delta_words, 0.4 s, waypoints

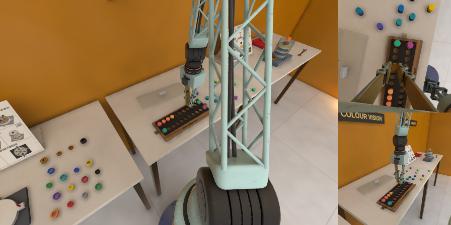R 127 702 695, 2 100 1, 58 0 -81, 23. Camera 1645, 0 76 65, 100 0 0

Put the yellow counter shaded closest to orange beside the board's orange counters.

R left 70 down 7 near 49 tipnear 1 tipleft 1 close 23
